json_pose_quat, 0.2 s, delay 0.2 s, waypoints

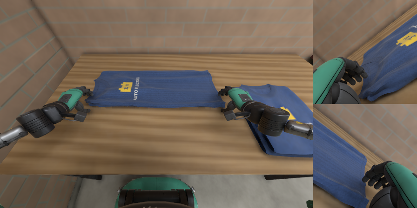R 488 -307 33, 41 1 -91, 91 -1 41, 62, tips 15 7 124, 21 84 125, 4 84 125, -13 85 122, -28 87 109. L 485 312 35, 42 -1 -91, -91 -2 -42, 61, tips 15 -8 124, 21 -84 125, 4 -85 125, -12 -85 121, -28 -87 109. Base. Head 0 42. Camera 164 0 448, 60 0 -80, 0 -100 0
{"right": {"position": [0.488, -0.307, 0.033], "rotation": [0.144, 0.696, 0.687, 0.152], "gripper": 0.062, "thumb": [0.015, 0.007, 0.124], "index": [0.021, 0.084, 0.125], "middle": [0.004, 0.084, 0.125], "ring": [-0.013, 0.085, 0.122], "little": [-0.028, 0.087, 0.109]}, "left": {"position": [0.485, 0.312, 0.035], "rotation": [0.148, -0.695, 0.686, -0.156], "gripper": 0.061, "thumb": [0.015, -0.008, 0.124], "index": [0.021, -0.084, 0.125], "middle": [0.004, -0.085, 0.125], "ring": [-0.012, -0.085, 0.121], "little": [-0.028, -0.087, 0.109]}, "base": [0.000, 0.000, 0.000], "head": [-0.001, 0.733]}

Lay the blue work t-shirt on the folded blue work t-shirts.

{"right": {"position": [0.482, -0.307, 0.037], "rotation": [0.108, 0.700, 0.696, 0.116], "gripper": 0.061, "thumb": [0.015, 0.009, 0.124], "middle": [0.004, 0.085, 0.125], "little": [-0.028, 0.086, 0.109]}, "left": {"position": [0.479, 0.312, 0.039], "rotation": [0.112, -0.702, 0.693, -0.120], "gripper": 0.060, "thumb": [0.015, -0.009, 0.124], "middle": [0.004, -0.084, 0.125]}}
